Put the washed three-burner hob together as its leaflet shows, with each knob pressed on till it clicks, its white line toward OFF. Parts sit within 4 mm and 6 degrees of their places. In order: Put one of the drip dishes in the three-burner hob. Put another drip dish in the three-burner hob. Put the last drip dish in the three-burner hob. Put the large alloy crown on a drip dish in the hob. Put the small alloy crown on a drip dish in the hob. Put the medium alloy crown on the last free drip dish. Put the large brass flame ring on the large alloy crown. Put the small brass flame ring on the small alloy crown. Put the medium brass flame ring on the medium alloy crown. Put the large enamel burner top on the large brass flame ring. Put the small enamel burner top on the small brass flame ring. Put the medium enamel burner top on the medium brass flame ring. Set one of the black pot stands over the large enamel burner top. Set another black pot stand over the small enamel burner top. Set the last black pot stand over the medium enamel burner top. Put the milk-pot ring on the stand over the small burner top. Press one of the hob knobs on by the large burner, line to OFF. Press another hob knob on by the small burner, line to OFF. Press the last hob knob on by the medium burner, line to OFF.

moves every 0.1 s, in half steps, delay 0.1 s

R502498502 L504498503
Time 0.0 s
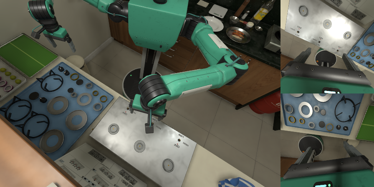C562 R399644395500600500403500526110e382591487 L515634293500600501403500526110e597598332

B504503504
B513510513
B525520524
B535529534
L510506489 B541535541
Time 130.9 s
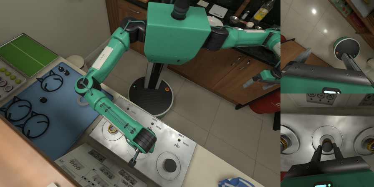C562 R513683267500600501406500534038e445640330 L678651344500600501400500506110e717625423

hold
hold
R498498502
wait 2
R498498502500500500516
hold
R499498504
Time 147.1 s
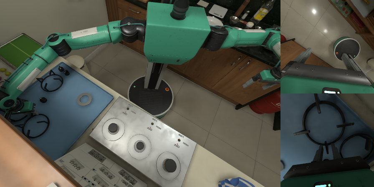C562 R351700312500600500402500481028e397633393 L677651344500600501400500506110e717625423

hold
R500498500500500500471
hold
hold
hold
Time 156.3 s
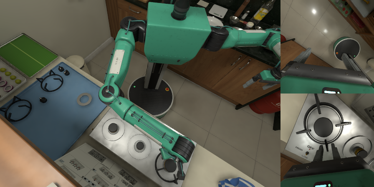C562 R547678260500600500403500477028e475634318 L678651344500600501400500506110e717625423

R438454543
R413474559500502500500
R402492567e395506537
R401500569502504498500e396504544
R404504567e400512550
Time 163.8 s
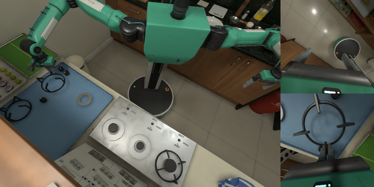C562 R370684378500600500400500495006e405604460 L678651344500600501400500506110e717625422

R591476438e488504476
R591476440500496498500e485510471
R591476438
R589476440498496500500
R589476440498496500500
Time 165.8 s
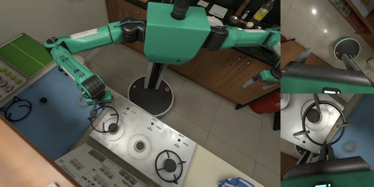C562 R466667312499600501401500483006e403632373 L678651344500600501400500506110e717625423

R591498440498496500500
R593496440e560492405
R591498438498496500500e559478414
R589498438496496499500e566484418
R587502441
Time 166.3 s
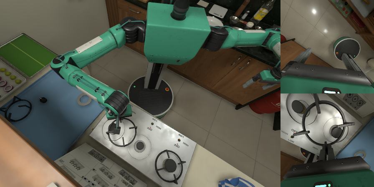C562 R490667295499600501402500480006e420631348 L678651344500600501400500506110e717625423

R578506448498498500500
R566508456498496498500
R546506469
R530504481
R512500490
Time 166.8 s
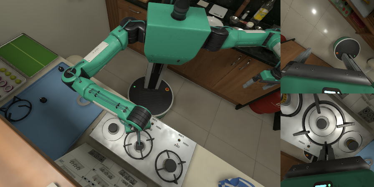C562 R508669283500600501403500478006e434633335 L678651344500600501400500506110e717626423

hold
R498498502498500500500
hold
R498500502
R498516502
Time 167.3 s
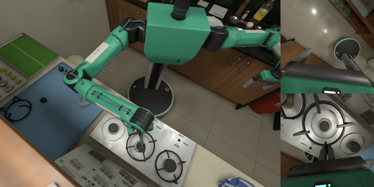C562 R509669282500600500403500477006e435633335 L678651344500600501400500506110e717626423

R497534504498500500500
R495544503
R495542503498498500500
R497532504
R498520502
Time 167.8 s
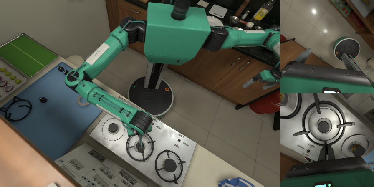C562 R509679283500600500403500477006e434638336 L678651344500600501400500506110e717626423

R500514502
R498516502
R498514502498500500500
R498510502
R500506502
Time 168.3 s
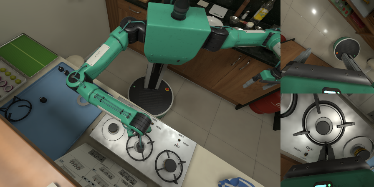C562 R509684282500600500403500477006e434640337 L678651344500600501400500506110e717626423

Re500496500
R498500502
hold
hold
hold
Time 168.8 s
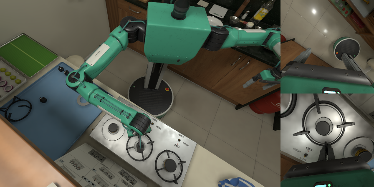C562 R509685282500600500403500477006e434640337 L678651344500600501400500506110e717625423

R498500502500500502522
hold
hold
hold
R499490504
R499478504
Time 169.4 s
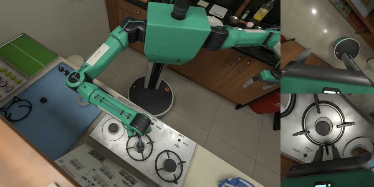C562 R509685282500600500403499477028e434640337 L678651344500600501400500506110e717625423

R493460503
R485440504500504500500
R460440510500512500500
R426456520500520498500
R398476526500526498500
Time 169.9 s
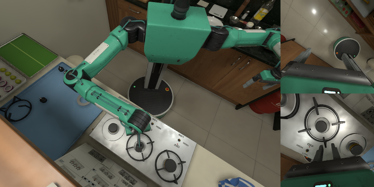C562 R503673284499600499402499482028e428635341 L678651344500600501400500506110e717625423

R390488528500528500500e433488564
R390498528500528500500e434488570
R392504529500530500500
R392510527500530500500
R390510526500528500500
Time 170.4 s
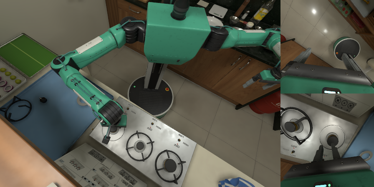C562 R475672291500600499400500509028e411633360 L678651344500600501400500506110e717625423

R390508528500528500500
R390508528500530500500
R390510528500530500500
R390510526500528500500e471484566
R392508527500528502500
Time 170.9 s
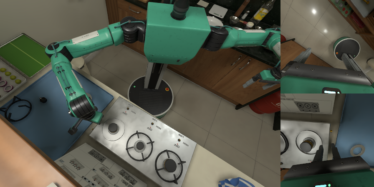C562 R446675297500600499406500534028e400631380 L678651344500600501400500506110e717625423

R392508527500530502500
R392510529500530500500
R390510528500528500500
R392508529500528500500
R392508527500530500500
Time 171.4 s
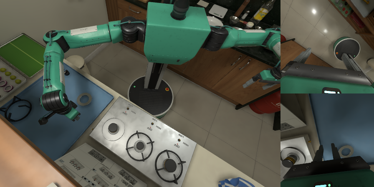C562 R417678304500600500418500558028e395628396 L678651344500600501400500506110e717625423

R392508527500530500500
R392508527500528502500
R392508529500528502500
R394508527500528502500
R392508527500530500500
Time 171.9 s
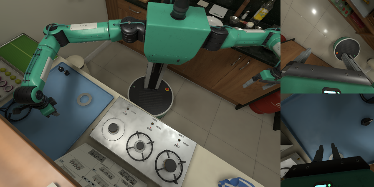C562 R388680311500600500437500577028e394626404 L678651344500600501400500506110e717625423

R392510527500530500500
R394508527500528502500
R394508527500528502500
R392508527500528502500e501498482
R392508527500528502500
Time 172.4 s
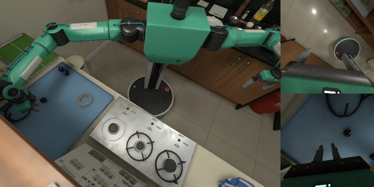C562 R359683318500600500460500591028e394626403 L678651344500600501400500506110e717625423

R400504526500528502500
R413506522500524502500
R433504515500518502500
R454502511500512502500
R474498508500508502500
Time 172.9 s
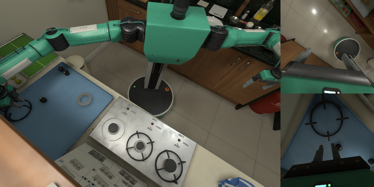C562 R336685323500600500480500598028e396628394 L677651344500600501400500506110e717625423

hold
R500496502
hold
hold
R502522500500498500500
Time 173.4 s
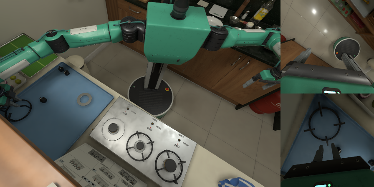C562 R334685324500600500482500598028e396628393 L677651344500600501400500506110e717625423

R504546501
R504560501500498500500
R502558502
R502542502
R502520502
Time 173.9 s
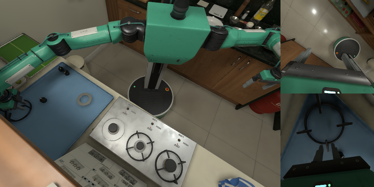C562 R334699324500600500481500598028e397633391 L677651344500600501400500506110e717625423

R502504502
hold
hold
R502498502500500500472
hold
hold
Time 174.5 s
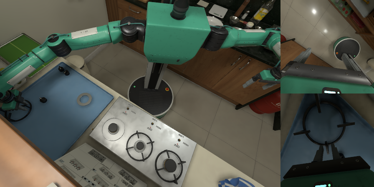C562 R334700324500600500481500598007e397633391 L677651344500600501400500506110e717625423

hold
hold
hold
R502484500
R504468501
R510446500500496502500
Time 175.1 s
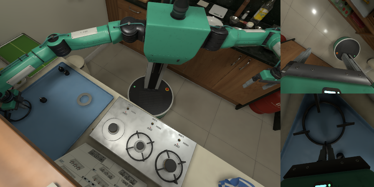C562 R334698323500600500481500598006e397632392 L677651344500600501400500506110e717625423

R524434500500492502500
R558440495500482500500
R589456490500470500500
R605470489500464500500
R607474487498464500500
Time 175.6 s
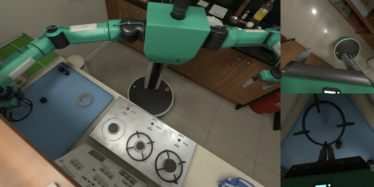C562 R351685321499600500462499592006e394627404 L677651344500600501400500506110e717625423

R607476487498464498500
R607476487500464498500
R607476487500464500500
R610476486500464500500
R607476487500464500500
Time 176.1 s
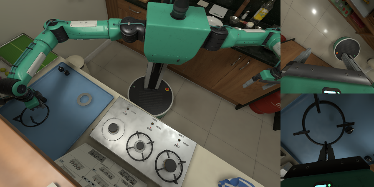C562 R379680318499600500434499575006e393624410 L677651344500600501400500506110e717625423

R607478487500464500500
R607476487500464500500
R608476485500464498500e502500478 Le502500498
R608476485498464498500
R608476485498464500500
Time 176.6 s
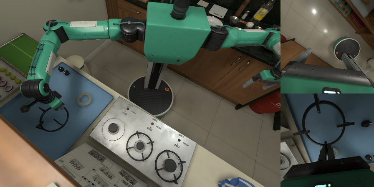C562 R407674314500600500413500550006e394624406 L678651344500600501400500506110e717625423

R607478487500464500500
R607476487500464500500
R606476485500464500500
R606476487500464500500e512508441
R606480487498464498500e514502439
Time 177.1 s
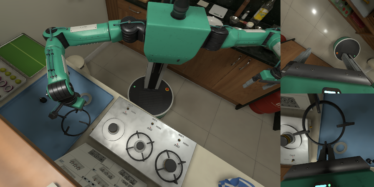C562 R435669311499600501402499519006e396627393 L678651344500600501400500506110e717625423

R606484487498464498500
R606492487500466500500
R603500489500466500500
R593506489498468500500
R576508492498474500500
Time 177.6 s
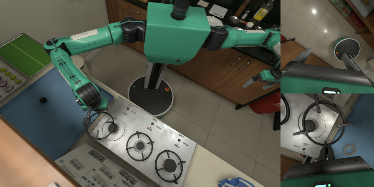C562 R462668307499600501401499487006e402630375 L678651344500600501400500506110e717626423

R556506495498482500500
R537504498498488498500
R518502501498494498500
hold
hold
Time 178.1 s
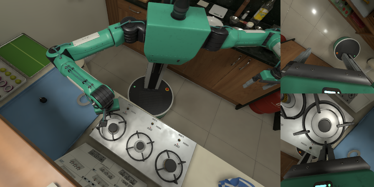C562 R471670306500600500403500477006e405632369 L678651344500600501400500506110e717626423

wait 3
R498496502
hold
hold
R500498502
hold
R500504502
R498534502498498500500
R496564501
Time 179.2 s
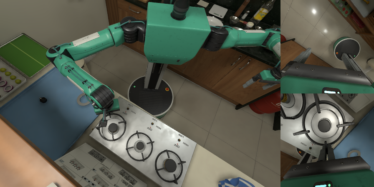C562 R471673306500600500403500477006e405633370 L678651344500600501400500506110e717626423

R495558503
R498530502
R500514502
R502514502
R500514502
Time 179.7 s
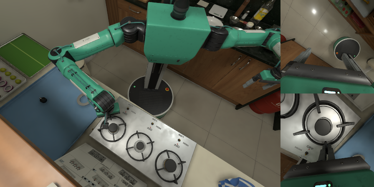C562 R470683306500600500403500476006e405637371 L678651344500600501400500506110e717626423

R500512502
R500508502
hold
Re503494494
hold
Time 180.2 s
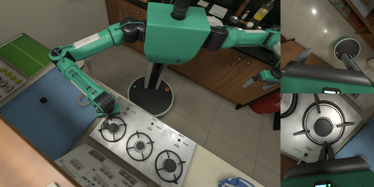C562 R470685306501600500403500477006e405637372 L678651344500600501400500506110e717626423

hold
hold
R500498502498500500500
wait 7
R500498502500500500522
hold
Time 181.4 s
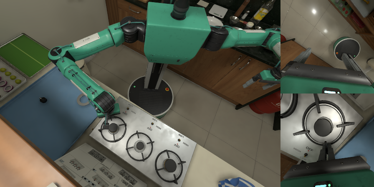C562 R470685306501600499403500477008e405636372 L678651344500600501400500506110e717625423

hold
hold
R498496502
R498486502
R497470504
R490450509500504500500
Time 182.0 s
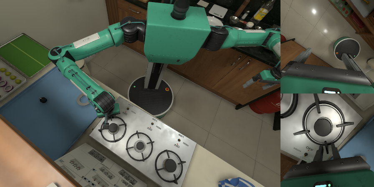C562 R470683306500600500403500477028e404636372 L678651344500600501400500506110e717625423

R477438516500510500540
R449450536502522500540
R424468554500532500540
R413486563500536500540
R413498563500538500538
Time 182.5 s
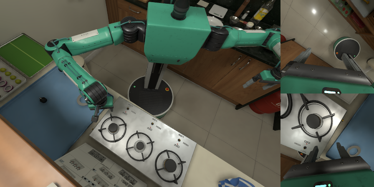C562 R458671314500600499400500494082e398629388 L678651344500600501400500506110e717625423

R413516561502538500500
R415536559500536500500
R420554556500534500500
R424566554500532502500
R426570553500530502500
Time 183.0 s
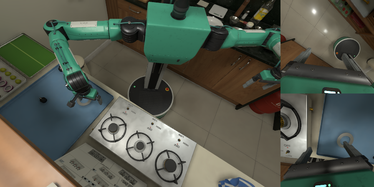C562 R436680329500600500404500527110e393623414 L678651344500600501400500506110e717625423

R429570551500530500500
R438560546500528500500
R449550538500522500500
R461536528500516500500
R475522518500510500500
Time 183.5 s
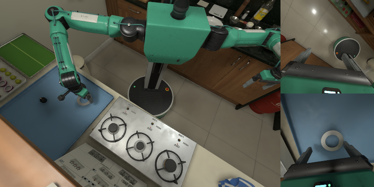C562 R420697341500600500413500549110e394616427 L678651344500600501400500506110e717625422

R488510510
R497502506500502502500
hold
R500498502500500500500
hold
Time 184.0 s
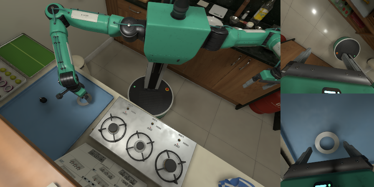C562 R417699342499600500415499552110e394616428 L678651344500600501400500506110e717625422

hold
R504518503
R504536503
R504538503
R502526502
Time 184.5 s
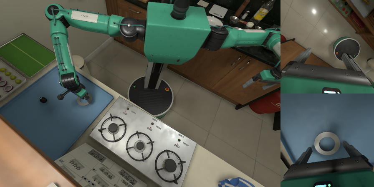C562 R418704343500600501415499552110e394617426 L678651344500600501400500506110e717625422

R500516502
R500508502
hold
hold
R500498502498500500460
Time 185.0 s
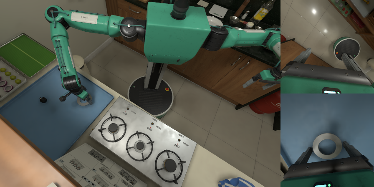C562 R418707343500600500415499552110e394617425 L678651344500600501400500506110e717625422

R500498502498500500460
R500500502500500500460
R502500502500500500490
R502500500500500500490
R500500500500500500490
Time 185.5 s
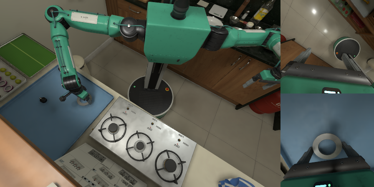C562 R418707343500600500415500552099e394617426 L678651344500600501400500506110e717625422

hold
R500498502
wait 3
R502486500
R504470499
R516452490
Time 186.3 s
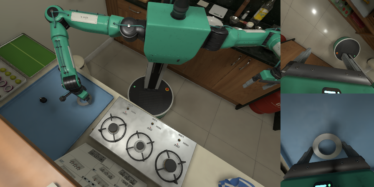C562 R418706342500600500415500552099e394617426 L678651344500600501400500506110e717625422

R528440478
R544434465
R558430455
R565428450
R565428448
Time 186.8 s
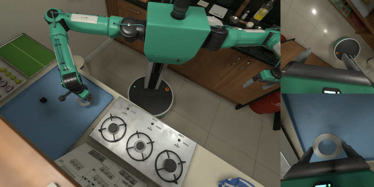C562 R428689334500600500415500552099e393621417 L678651344500600501400500506110e717625422

R565430448
R565432448e506522414
R568440446e511514407
R572448443
R579468440
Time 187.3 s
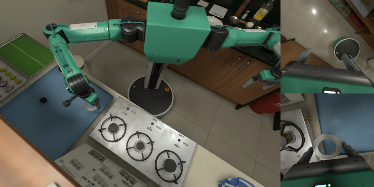C562 R446672320500600500415500552099e396627394 L678651344500600501400500506110e717625423

R583486437
R584496435
R584498435
R584498435
R584498435
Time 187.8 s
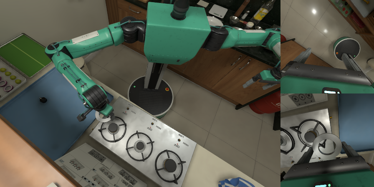C562 R468670302500600501415500552099e407633366 L678651344500600501400500506110e717625423

R584498435e562504409
R584498435
R582496434
R584498435
R584498435
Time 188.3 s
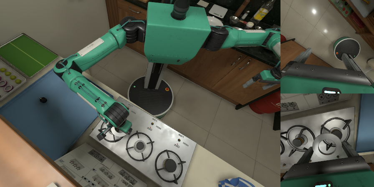C562 R490670284500600501415500552099e425634343 L678651344500600501400500506110e717625423

R581500436
R572500443
R558500453e564494456
R540500466e545494471
R526500478e532496481
